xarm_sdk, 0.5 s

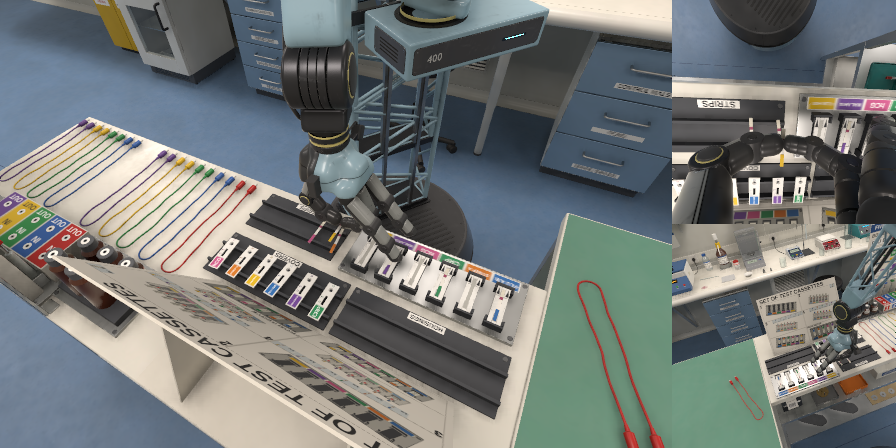R 399 -375 49, 6 4 -100, 80 60 7, 0, tips 0 -13 158, 30 116 165, 0 9 160, -30 116 164. Camera 818 -538 565, -62 22 -75, 40 92 -5
arm.set_servo_cartesian([399.4, -374.8, 48.5, 176.1, 0.2, 127.0])
arm.set_gripper_position(0)
arm.move_thumb(0.0, -12.6, 157.7)
arm.move_index(30.3, 115.9, 164.5)
arm.move_middle(0.0, 8.8, 160.2)
arm.move_ring(-30.3, 116.1, 164.0)

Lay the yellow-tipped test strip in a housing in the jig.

arm.set_servo_cartesian([447.6, -337.8, 39.1, 175.9, 0.2, 127.1])
arm.move_thumb(0.0, -11.2, 157.1)
arm.move_index(30.3, 119.7, 161.3)
arm.move_middle(0.0, 6.3, 159.0)
arm.move_ring(-30.3, 115.8, 164.2)
